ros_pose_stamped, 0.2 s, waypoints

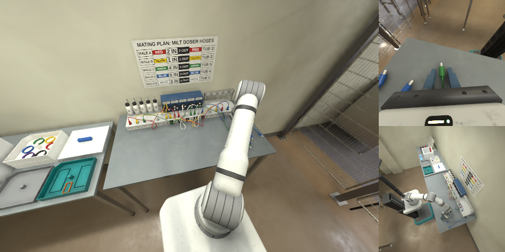R 366 -413 16, -67 -24 -71, -33 95 -1, 28. Base. Head -17 47. Camera -1 127 747, 65 -20 -73, -29 -96 0
pose: {position: {x: 0.3660, y: -0.4127, z: 0.0157}, orientation: {x: 0.151, y: -0.911, z: 0.068, w: 0.377}}
gripper: {position: 0.0281}
base: {forward: 0.0000, left: 0.0000, turn_left: 0.000}
head: {pan: -0.299, tilt: 0.821}

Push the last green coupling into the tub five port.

pose: {position: {x: 0.3663, y: -0.4126, z: 0.0130}, orientation: {x: 0.151, y: -0.912, z: 0.068, w: 0.376}}
gripper: {position: 0.0282}
base: {forward: -0.0001, left: 0.0000, turn_left: 0.000}
head: {pan: -0.298, tilt: 0.818}
